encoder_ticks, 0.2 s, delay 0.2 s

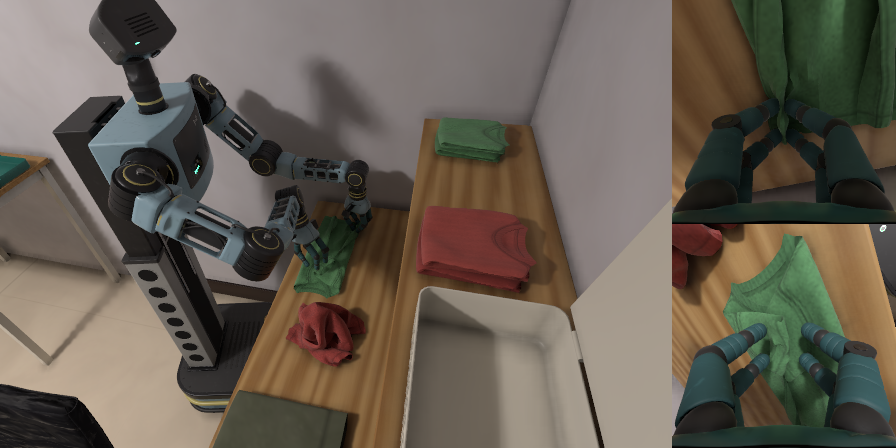R joints 61 18 -100 100 -138 94 133, 401 -66 47, 27 -29 -92, -67 63 -40, 33, tips 18 -24 131, 19 25 131, -19 25 131, -19 -24 131. L joints 35 -5 -16 57 5 -91 -17, 544 122 18, 0 0 -100, -84 55 0, 1, tips 18 7 131, 19 -10 132, -19 -8 132, -19 8 132. Torso joints 759. Base. Camera 494 -855 921, -2 74 -67, 100 -1 -5
2741,2252,907,3181,478,3114,3557,33,18,-24,131,19,25,131,-19,25,131,-19,-24,131,2443,1990,1869,2693,2103,1010,1852,1,18,7,131,19,-10,132,-19,-8,132,-19,8,132,759,0,0,2048

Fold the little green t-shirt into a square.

2741,2253,907,3182,478,3115,3558,33,18,-24,131,19,25,131,-19,25,131,-19,-24,131,2404,1997,1876,2786,2095,988,1885,0,18,-21,113,19,32,101,-19,31,101,-19,-31,101,759,0,0,2048
